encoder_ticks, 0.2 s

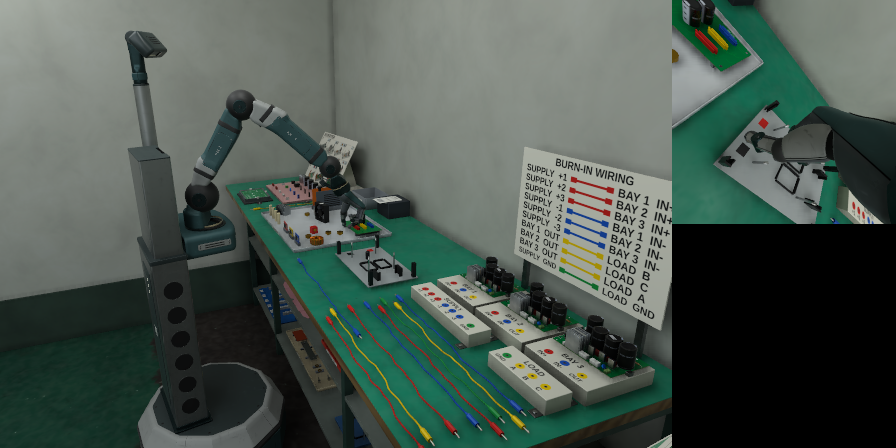R joints 26 22 112 20 -18, 524 -220 921, -23 -9 -97, 96 -19 -21, 0, tips 66 38 115, 20 42 116, 6 36 74. Torso joints 581. Base. Camera -325 -1685 1527, 45 83 -33, 88 -48 -3
2342,2297,3319,2280,1847,0,66,38,115,20,42,116,6,36,74,581,0,0,2048

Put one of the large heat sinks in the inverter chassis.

2316,2294,3327,2284,1827,0,73,39,110,20,42,116,6,35,74,581,0,0,2048
